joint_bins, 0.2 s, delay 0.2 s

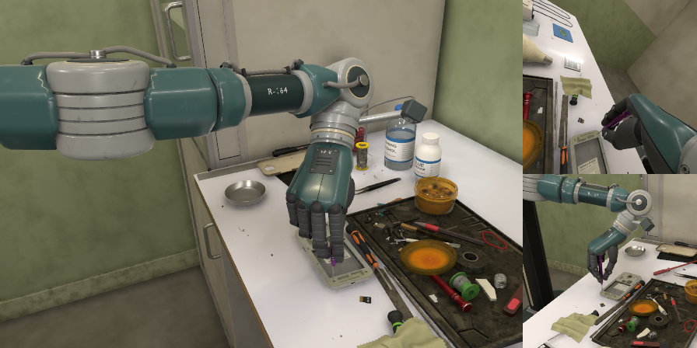R joints 87 26 -101 43 71 -115 147, 618 -338 62, -4 -12 -99, -67 -73 12, 0, tips 15 39 124, 24 55 126, 6 51 125, -10 41 61, -21 40 55. Torso joints 583. Camera 398 -757 447, 26 83 -49, 94 -33 -8

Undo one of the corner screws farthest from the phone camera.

134 130 113 135 139 133 126 0 128 128 128 128 128 128 128 128 128 128 128 128 128 128 128 127
